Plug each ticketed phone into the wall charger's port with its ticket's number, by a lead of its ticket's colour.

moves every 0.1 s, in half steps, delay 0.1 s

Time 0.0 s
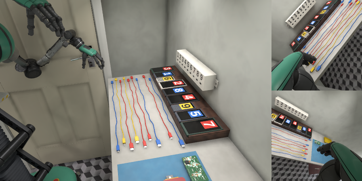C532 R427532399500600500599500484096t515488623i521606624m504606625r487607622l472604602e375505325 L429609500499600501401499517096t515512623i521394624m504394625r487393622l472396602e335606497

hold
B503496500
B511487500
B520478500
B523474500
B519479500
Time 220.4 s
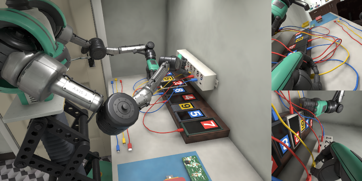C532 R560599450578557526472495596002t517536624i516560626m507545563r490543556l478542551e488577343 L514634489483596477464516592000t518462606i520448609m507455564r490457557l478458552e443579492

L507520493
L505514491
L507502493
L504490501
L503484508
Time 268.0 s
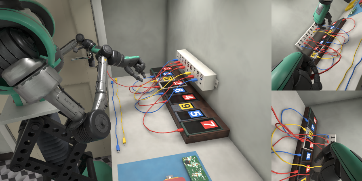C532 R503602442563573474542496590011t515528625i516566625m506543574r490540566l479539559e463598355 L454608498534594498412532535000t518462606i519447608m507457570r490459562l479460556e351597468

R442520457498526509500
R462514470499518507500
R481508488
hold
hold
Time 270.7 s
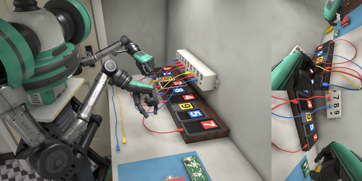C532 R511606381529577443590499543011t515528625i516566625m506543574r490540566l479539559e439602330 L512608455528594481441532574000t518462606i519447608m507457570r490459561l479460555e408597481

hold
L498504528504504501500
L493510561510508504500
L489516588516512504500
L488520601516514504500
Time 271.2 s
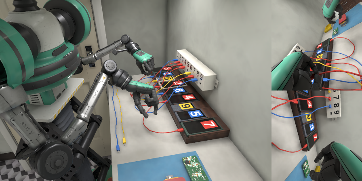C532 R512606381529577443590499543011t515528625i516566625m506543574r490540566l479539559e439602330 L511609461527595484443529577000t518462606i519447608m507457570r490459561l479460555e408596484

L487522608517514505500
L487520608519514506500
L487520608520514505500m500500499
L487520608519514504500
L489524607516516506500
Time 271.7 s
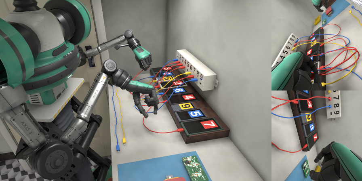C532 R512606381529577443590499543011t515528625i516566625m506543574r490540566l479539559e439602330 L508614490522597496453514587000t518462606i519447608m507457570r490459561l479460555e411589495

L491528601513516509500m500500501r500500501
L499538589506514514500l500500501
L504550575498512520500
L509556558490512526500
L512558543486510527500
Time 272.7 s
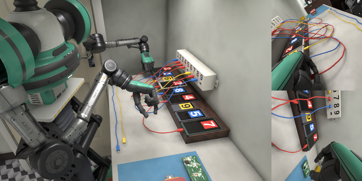C532 R512606381529577442590499543011t515528625i516566625m506543574r490540566l479539559e439602330 L508635523493599488469509595000t518462606i519447608m507457570r490459562l479460556e439577509

hold
L507496501500504503500
L514492502499506507500
L513492504500504506500
L504500504
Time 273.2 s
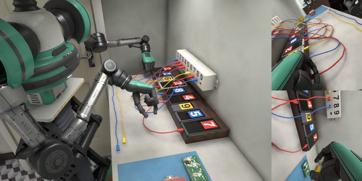C532 R511606381529577442590499543011t515528625i516566625m506543574r490540566l479539559e439602330 L509634523491599488471509595000t518462606i519447608m507457570r490459562l479460556e443576509

L500508500
L501512496
L504508493
L503500494
L501490499
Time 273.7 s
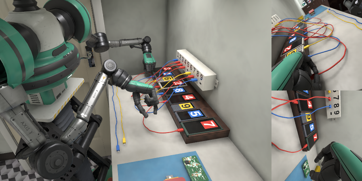C532 R511606381529577442590499543011t515528625i516566625m506543574r490540566l479539559e439602330 L510636523489599488472508596000t518462606i519447608m507457570r490459562l479460556e445576509

L500486506
L500490508
L500498506
L500508500
L503512494
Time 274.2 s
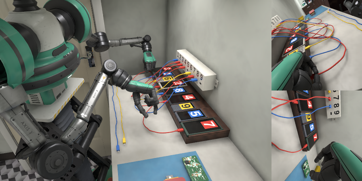C532 R511606381529577443590499543011t515528625i516566625m506543574r490540566l479539559e439602330 L511634523489599489472508596000t518462606i519447608m507457570r490459562l479460556e445575509

L504508493
L504502496
L507498498
L513496504t500496498m500499499r500500499l500500499
L517494505t500495498i501505497m500499498r500500498
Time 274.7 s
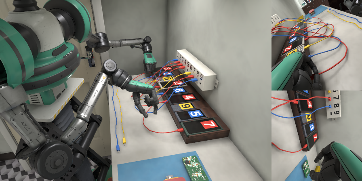C532 R511606381529577443590499543011t515528625i516566625m506543574r490540566l479539559e439602330 L511635522489599489472508596000t518462606i519447608m507457570r490459562l479460556e446576509

L519494506i501506497l500500498
L523494508t499494497i501506496
L524494509t499497499i501504498
Lt499496498m500500501r500500501l501500501
L517496505
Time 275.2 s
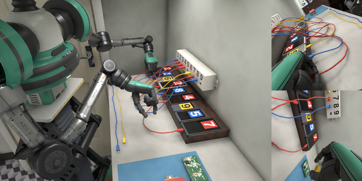C532 R511605381529577443590499543011t515528625i516566625m506543574r490540566l479539559e439602330 L513635523488599488472508596000t520462606i519447608m507456568r490459560l478460554e450574508

L507498501
L497498500
L496498499
hold
hold
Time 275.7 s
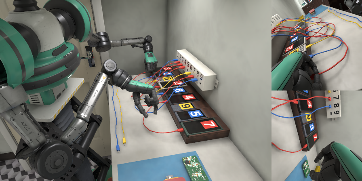C532 R512606381529577442590499543011t515528625i516566625m506543574r490540566l479539559e439602330 L513635523489599489472508596000t519462606i519447608m507456569r490459561l479460555e447575509

hold
Lm500501501r500500501l500500501
Lt499498499i500502498m500501502
Lt499503500i499496499m499500504r500500502l500500502
Lt499506500i499492499m499500502r500501503
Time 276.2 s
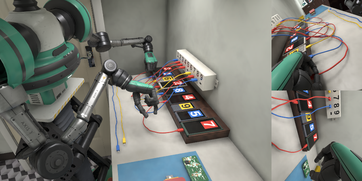C532 R512606381529577442590499543011t515528625i516566625m506543574r490540566l479539559e439602330 L513635523489599489472508596000t518462606i519447608m507457570r490459562l479460556e447575509

Lt499506501i499491500m500500502r500501503l500500502
Lm500500502l500500502
Lt500502500
hold
L500498500i500501500l500501501
L499482499
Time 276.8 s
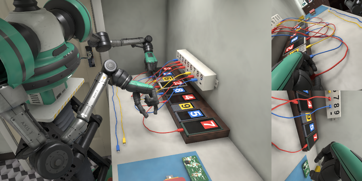C532 R512606381529577442590499543011t515528625i516566625m506543574r490540566l479539559e439602330 L513635523489599489472508596007t517468606i518437608m506457574r490460566l479460559e447575509

L497462494500500497500
L491444481502500489500
L482434470504500481500
L477438466504500481500
L482452472504500484500
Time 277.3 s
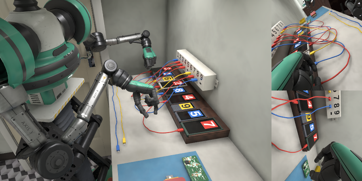C532 R512606381528577442590499543011t515528625i516566625m506543574r490540566l479539559e440602330 L511624520497599490473508596006t517468606i518438608m506457574r490460566l478461560e437575511

L491474483
hold
L500500500
hold
hold
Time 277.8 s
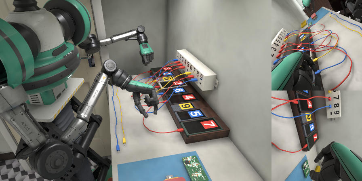C532 R512606381529577442590499543011t515528625i516566625m506543574r490540566l479539559e439602330 L509617516504600492474509596006t517468606i518438608m506457574r490460566l478461560e430577510

Lt500502504i499496505
Lt500513513i497484514
Lt500529518i497468516
Lt499537513i499464509
Lt499530504i500477502
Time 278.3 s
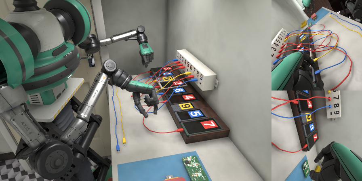C532 R512606381529577443590499543011t515528625i516566625m506543574r490540566l479539559e439602330 L509617516503600492474509596029t518482619i515420623m506456574r490460566l478461560e430577510

Lt498516498i501489498
hold
hold
hold
hold
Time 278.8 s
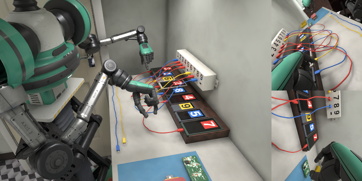C532 R512606381529577442590499543011t515528625i516566625m506543574r490540566l479539559e439602330 L509618516503600492474509596069t516512623i516399625m506456574r490460566l478461560e430577510

Rt500494501i499508502
Rt499481502i498522502
Rt500468500i500531500
Rt500467497i501530496
Ri501519496
Rt500489498
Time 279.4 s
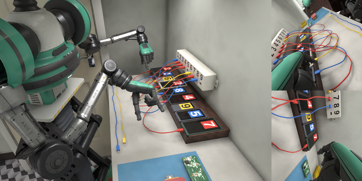C532 R512606381529577442590499543062t515495625i515600625m506543574r490540566l479539559e439602330 L509618516503600492474509596069t516512623i516399625m506456574r490460566l478461560e430577510

hold
hold
hold
R493506490504508501500t500506501i500493502 L507488493507492495500t499494501i499500500
R488514481510516501500t500511501i500487502 L514476485514486491500t499488501i499506500
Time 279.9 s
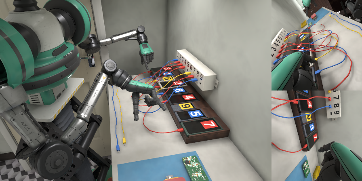C532 R511606381528577443590499543071t515488623i515606624m506543574r490540566l479539559e439602330 L509617516504600492473508596069t516512623i516399625m506456574r490460566l478461560e430577510

R482520470513522501500t500514501i500484498 L519466477519480488500t500484501i500510500
R477524463516526501500t500512496i500488494 L520462472522476488500t500487500i500510499
R476526461517530502500t500512490i500489487 L521464471525474488500t500488500i500510500
R476528461517530502500t501512483i501489485 L521470471524474486500t500486500i500512500
R476528461517530502500t501509486i501489489 L520478472522474485500t500486500i500513500
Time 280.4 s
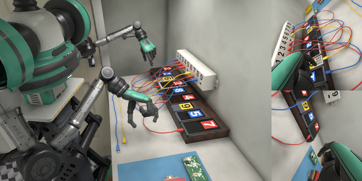C532 R505612372515585449598496521039t515509618i515582616m506543574r490540566l479539559e431604327 L515609510514598514454494589042t515491624i515413625m506456574r490460566l478461560e423580507

R476526461517530502500t501511491i501490495 L519484474523474484500t500489500i500512500
R476526461517528502500t501511497i501491499 L517490472523474484500t500491500i500512500
R476528461517528502500t501511499i501488500 L516494471523474484500t500492500i500511500
R476526461517530502500t501509500i501495500 L514500470523474484500t500496500i500506500
R477526463517530502500i501495500 L513504471522474482500t500497500i500504500
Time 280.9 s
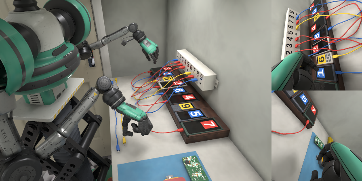C532 R498620363501593462600496493014t517526606i517565608m506543574r490540566l479539559e419605324 L520606504521589539432484572016t515475624i515432626m506457574r490460566l478461560e417583503

R480522468514524502500t500504500 L514510473520474481500i500503499
R485516475510516501500t499496499i500496499 L512514473520474481500t501490498i501511497m500500498r500500499l501499498
R492508488504510501500t500503497i501491496m500500497r500500498l500500498 L512518473523474481500t500499500i500502500m500500501r500500501l501500500
Rt500501500i500499500m499500500r499500500l500500501 L510522474523476481500t501492498i501507499m500500499r500500499l500500499
R500500500t501504499i501497499m500500499l500499500 L509528476522476479500t499503501i499495502m500500501r500500501l500500501
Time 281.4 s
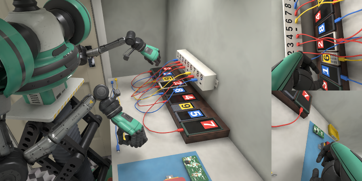C532 R494624357494596472597499477006t517530605i519558606m506543573r490540565l479539558e411605323 L523609497523575561415485550007t515469624i516439625m506457574r490460566l479461559e413589496

Rt501510497i501493497m500500498r500500498l500500498 L509532476522474479500
Rt500500501i499503501m500500501r500500501l500500501 L507534474522474479500i499494501m500500501
R500500500l500500501 L506536476522476479500t500502500
Rr500500502 L506532479519480482500
L504524484515484487500
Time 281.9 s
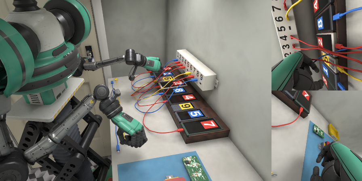C532 R494625357494596472597499477004t517533606i518561607m506543574r490540566l478539559e411605323 L525618491520558579404495528011t515471624i515435626m506456574r490460566l479461560e411598480

L502512491508492491500
L500504497
hold
hold
hold
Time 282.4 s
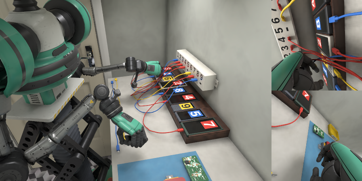C532 R494625357494596471597499477006t517532606i518562608m506543574r490540566l478539560e411605323 L525620490519553583403499523011t515472624i515435626m506456574r490460566l479461560e411601473

hold
B499499504
B494497515
B488495532
B483492548
B480489560
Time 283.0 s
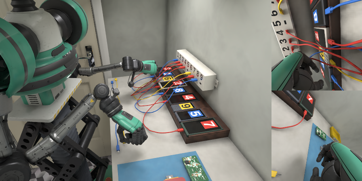C532 R494625361496596471599499483006t517532606i518562608m506543574r490540566l478539560e412605322 L516620495513553584401499517011t515472624i515435626m506456574r490460566l479461560e405601472

B477488567
B476487570
B476487568
B479489561
B483491551
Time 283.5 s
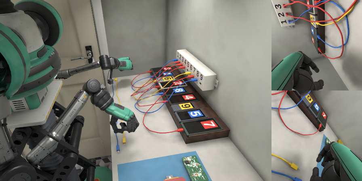C532 R487625375503596471600499507006t517532606i518562608m506543574r490540566l478539560e418605317 L476620511493553584400499492011t515472624i515435626m506456574r490460566l479461560e375601462

B487494537
B493497521
hold
hold
hold
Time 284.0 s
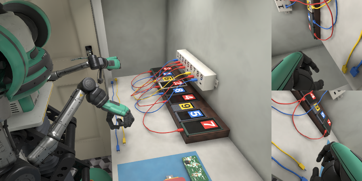C532 R484625380506596472599499517006t517532606i518562608m506543574r490540566l478539560e421605316 L460620514485553583401499483011t515472624i515435626m506456574r490460566l479461560e361601454

hold
hold
R499512501507502501500 L499520499500496500500
R499528504517504502500 L500542503500494500500
R499542507526506505500 L502556504500492500500
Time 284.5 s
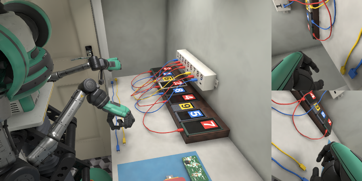C532 R484626380505597475599499516006t517532606i518562608m506543574r490540566l478539560e420605316 L460623514484553583402499481011t515472624i515435626m506456574r490460566l479461560e362601454

R499550510531506504500 L501560501500492500500
R498552509530506503500 L500558500500492500500e510504498
R497548506526506505500 L500552500500494500500e507502507
R499538504517504502500 L500540503500496500500e505500510
R499530501 L500532500e502498510
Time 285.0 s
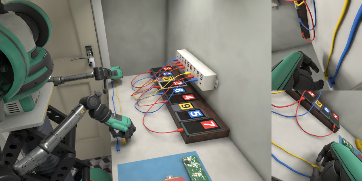C532 R483639383501600499599500510006t517532606i518562608m506543574r490540566l478539560e412603310 L460637515478553582403499475011t515472624i515435626m506456574r490460566l479461560e365603451

R499520499 L496518499e496496507
R497512497 L491508498
hold
L496504499
Lt502501501
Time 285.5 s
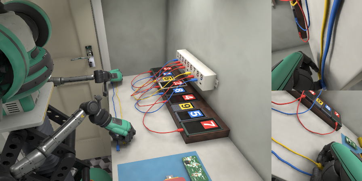C532 R483643383501600501600499510006t518532606i518562607m506543574r490540566l478539560e411602308 L459640514478553582403500474011t514471624i515434626m506456574r490460566l479461560e364602453

Li500501500
Rt500502501i500498501 Lt502498501i501504500
Rt500505500i501496500 Lt502495500i501506500
Lt501494500i501507500
Ri501495500 Lt501494499i501508499
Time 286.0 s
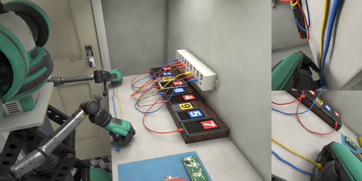C532 R483643383501600501600499510002t518534606i519559607m506543574r490540566l478539560e410602308 L459640514478553582403500474007t514468625i515435626m506457574r490460566l479461560e364602453

Rt500501500i500498500 Lt501495500i501509499
Rt500502498i500496498m500500499r500500499l501500499 Lt501499500i501506499
Rt501509495i501491495m500500497r500500497l501500497 Lt502490497i503515496m500500499r500500499l500500499
Rt502513492i503487492 Lt503480492i504523491m500500497r500500497l500500497
R499502501t501510495i502491496m500500497r500500497l501500497 Lt503475489i505529487l501500497
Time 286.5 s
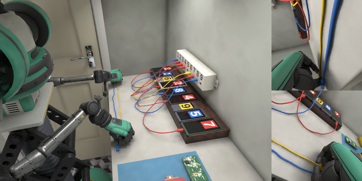C532 R483643383501600501600499510000t518538604i519554606m506543572r490540564l479539558e410602308 L459640514478553582403500475002t515465624i515438627m506456574r490460566l479461559e364602452

Rt500504499i501495499m500500497r500500497l501501497 Lm500500497r500500497
Rm500500497 Lt503476490i506529487m500500497r500500497l501499498
Rt501507497i501493497m500500497r500500497l500500498 Lm500500497l500500498
R500502500t501509496i501491496m500500497r500500497l500500498 Li505529487m500500497r500500497l500500498
R500500500t501507497i501493497m500500497 L499502501m500500497r499500497l500500498
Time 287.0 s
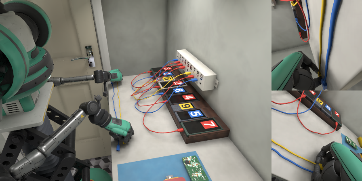C532 R483643383501600501600499510000t518539605i521553606m506543567r490540560l479540554e410602308 L459640514478553582403500475001t514464624i515439626m506456569r491460561l479460555e364602452

R500486500500498500500t500504498i499496498m500501498r500501499l500501499 L499488499
R501468501500492500500t500502499i499497499m500501501r500502500l500501501 L501468496500500500500m500500497r500499497l500499498
R507446507500482500500m500500503r500501502l500500502 L514440488500502500500t503479492i505526490m500500497r500499498l500499498
R514436508499472499500 L527426479500506500500t502486496i503518494r500499498l500499498
R523438508497466497500 L545430460500518500500t502489497i503515495m500499498r500499499
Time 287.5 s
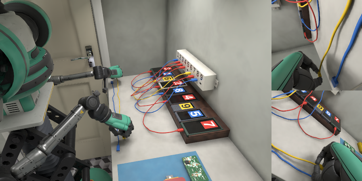C532 R484635384502600501598498519000t517538605i519554608m506544567r490541560l479540554e412602307 L461632513479553582403500476001t514464624i515439626m507456564r490459557l479459552e364602453

R530446506496464499500t501504499i501496498m500500501l500500501 L556446443500528500500l500499499
R534450501496464496500t501505498i501495497 L561458431500536500500t502487496r500498499
R537456499494466495500t501506498m500501498r500501498l500501499 L564464428500538500500
R538460497494466495500i501494497m500500497l501501498 L565468427500538500500t502483494i502516494
R539466496494464495500m500500497r500501497 L565470427500540500500t502481493i502519493r499499500
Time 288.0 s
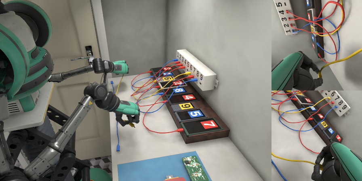C532 R492621384506600497587497550000t518539606i519554608m506544567r490542560l478541554e426600303 L477619496503553585400499504003t514466625i517440626m507455563r490457556l478458551e368602456

R539472496493464493500m500500497l500501498 L565472427500540500500t503478492i503521492
R538476497493466493500t501504498i501496497m500501498r499501498 L565472427500540500500t504477491i504524490
R538480494494466492500i501496498m500501501r499500500l500499500 L565472429500540500500t504474490i505526489
R538484494495466493500m500500503r500499502l501499502 L565472429499540501500t504473489i504527488
R538488494494466495500m500499504r500499503 L565474429499540501500i505527488
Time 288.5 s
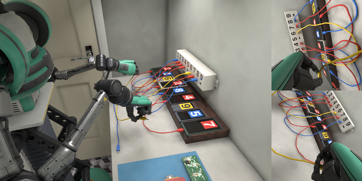C532 R503614383514599493566496575000t518539606i519554608m506545565r490542558l478541553e438594299 L495612476532553579408498539002t514465624i515440626m507455563r490457556l478458551e377602463

R539488496493464493500l500499502 L567474428499540499500t504474489
R539490496493464493500m500500502r500500502 L567476428499540499500
R538494494494466495500m500500502l500500501 L567476428499540499500
R532496494497472494500l501500501 L567476431499540499500
R524496498497478494500r500500501 L567478431499540501500
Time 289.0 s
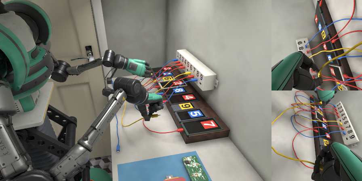C532 R513612381522597492539499592000t518539606i519554608m506544569r490541561l478540555e448588296 L514605456558553562428498569002t514464624i517440626m507455563r490457556l478458551e392600470

R513498498 L567478431499540501500
L568478429499540499500
L568478429499540499500
L568478432497540500500
L573482436497540500500e581460501
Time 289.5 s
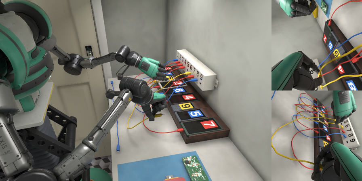C532 R516612381525597493532499595000t518539606i519554608m506544569r490541562l479540556e451586295 L532600436576553538457498590002t514464624i517440626m507455563r490457556l478458551e412594475

L577490443499536501500
L578500457500528500500
R500498500 L577508476499520499500
L568518492497512500500
L554520504
